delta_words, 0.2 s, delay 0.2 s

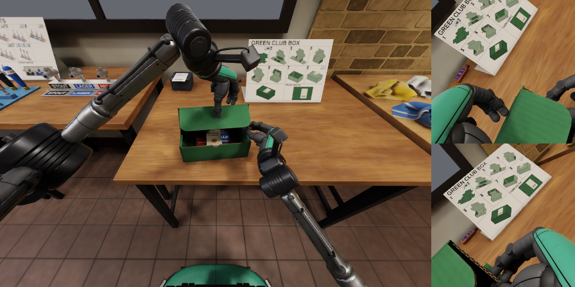R 109 319 369, -57 25 79, 81 0 58, 2, tips 15 38 125, 24 55 125, 7 55 126, -10 43 56, -22 42 51. L 29 237 371, 2 100 4, -52 4 -85, 58, tips 14 -10 125, 23 -83 125, 6 -83 125, -10 -40 66, -22 -39 60. Base. Head 0 34. Camera 434, 0 73 68, 100 0 0

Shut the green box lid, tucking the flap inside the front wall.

R left 1 ccw 1 close 2t499504499i500499500m500498499r500499500l501499501 L down 2 close 1t501499500i500500500m500500500r500500500l500500500 B500500500
